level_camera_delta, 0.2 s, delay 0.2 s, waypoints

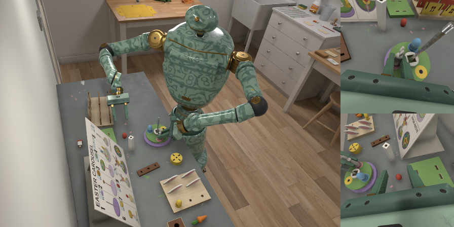R -167 896 912, 24 65 -72, -95 0 -32, 48. L 40 956 867, -78 62 8, 9 -1 100, 16. Base. Camera 1023, 6 68 73, 100 -10 0

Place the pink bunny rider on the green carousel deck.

R500500500 L490500498500500500492 B500500500
